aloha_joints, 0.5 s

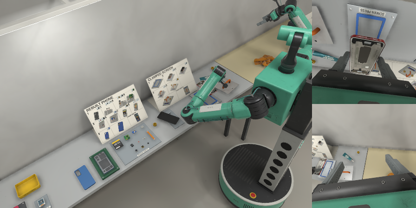R joints -4 77 55 124 -89 91 20, 442 -490 474, 75 14 -65, 14 -99 -5, 110. L joints 60 23 -71 118 -134 101 71, 514 17 133, 37 -7 -93, 19 98 0, 75. Torso joints 647. Base. Camera -225 1181 1357, 54 -45 -71, -71 -70 -9
[1.044, 0.398, -1.243, 2.060, -2.346, 1.765, 1.231, 0.68, -0.078, 1.343, 0.952, 2.166, -1.556, 1.596, 0.355, 1.00, 0.647, 0.000, 0.000, 0.000]

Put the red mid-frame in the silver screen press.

[1.010, 0.429, -1.266, 2.055, -2.384, 1.717, 1.217, 0.64, -0.078, 1.344, 0.952, 2.166, -1.556, 1.596, 0.356, 1.00, 0.647, 0.000, 0.000, 0.000]
